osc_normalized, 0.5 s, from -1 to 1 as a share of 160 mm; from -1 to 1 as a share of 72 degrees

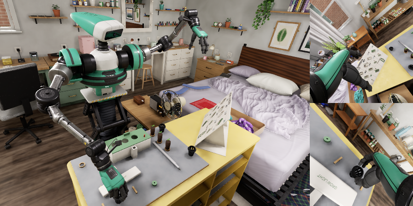R 658 -232 874, 0 0 -100, 97 25 0, 42, tips 15 18 125, 24 76 126, 6 76 125, -10 41 66, -21 39 59. L 369 469 1358, 0 0 -100, -100 0 0, 96, tips 15 12 123, 24 -105 124, 6 -106 125, -10 -40 66, -21 -39 59. Base. Camera 1116 -424 1583, -69 54 -48, 59 80 6

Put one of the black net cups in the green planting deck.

[0.003, 0.003, -0.024, 0.000, 0.000, 0.000, 0.58, 0.001, 0.002, 0.001, 0.000, -0.069, 0.001, 0.000, -0.018, -0.005, 0.000, 0.000, 0.000, 0.000, 0.000, 0.000, 0.000, 0.000, 0.000, 0.000, 0.000, 0.000, -1.00, 0.000, 0.000, 0.000, 0.000, 0.000, 0.000, 0.000, 0.000, 0.000, 0.000, 0.000, 0.000, 0.000, 0.000, 0.000, 0.000, 0.000, 0.000]
